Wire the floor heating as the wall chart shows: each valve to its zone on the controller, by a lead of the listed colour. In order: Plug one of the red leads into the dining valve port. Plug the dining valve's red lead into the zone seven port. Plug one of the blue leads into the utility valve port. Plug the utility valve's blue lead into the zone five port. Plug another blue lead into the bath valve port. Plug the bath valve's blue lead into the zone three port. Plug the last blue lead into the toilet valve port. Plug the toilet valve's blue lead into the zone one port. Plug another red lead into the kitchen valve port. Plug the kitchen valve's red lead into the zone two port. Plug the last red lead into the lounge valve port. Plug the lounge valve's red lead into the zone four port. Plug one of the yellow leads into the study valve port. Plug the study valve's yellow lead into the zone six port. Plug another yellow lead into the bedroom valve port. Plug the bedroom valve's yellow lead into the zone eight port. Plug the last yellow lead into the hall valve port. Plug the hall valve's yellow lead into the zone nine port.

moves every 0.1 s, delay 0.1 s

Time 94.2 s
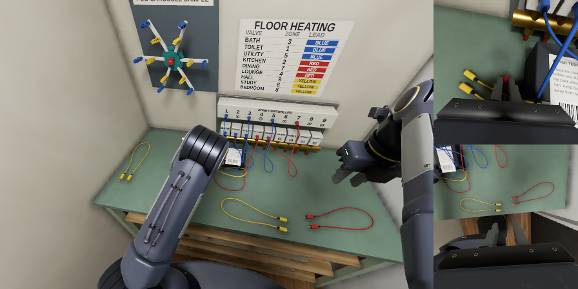C543 R580586310503599514598500482032e532532239 L496666401504573568600499494013e494561313

L499446495529500498500
L498443495528500499500
L498441496522500499500
L499440498515500499500
L501441501
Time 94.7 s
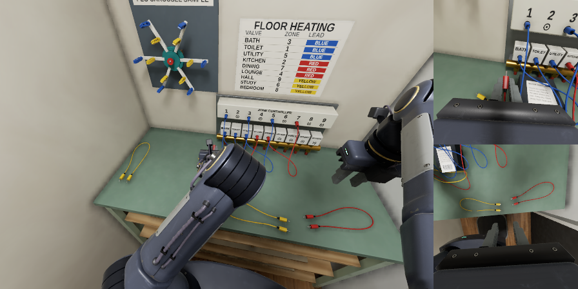C543 R580586310503599514598500482032e532532239 L496638399507534594600500493013e508559296

L503448505498501500500
L507466511485503501500
L510483515473505503500
L510492516467505504500
L508493514468505504500
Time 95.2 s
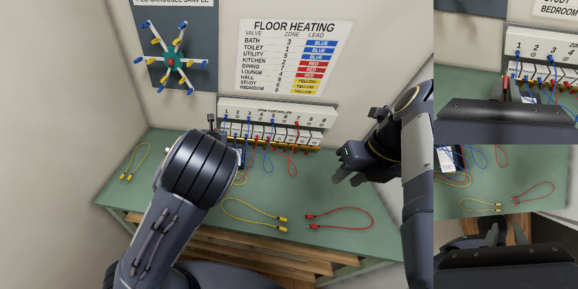C543 R580586311503599515598500482032e532532239 L499617404510548587599500489013e490543289

L507494510473505504500
L505496506480504503500
L504498502489502501500
hold
hold
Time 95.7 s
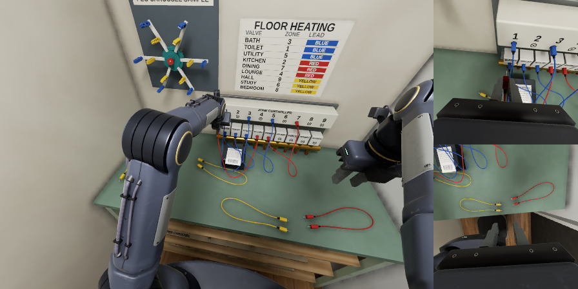C543 R580586310503599515598500482032e532532239 L503615409511580559598500483013e475543302

hold
hold
hold
L499500499
hold
L500500499
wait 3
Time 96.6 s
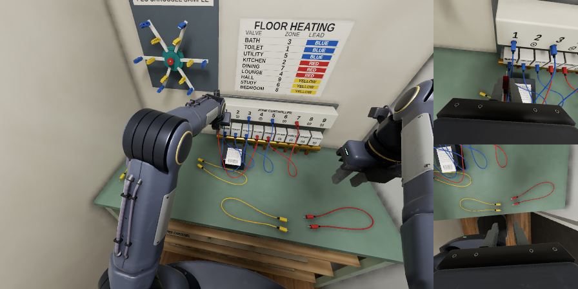C543 R580586310503599515598500482032e532532239 L503615409511580559598499483013e475544302

B500496500
B499483500
L501499498 B499468500
L504498497500500501500 B498459500
B498459500
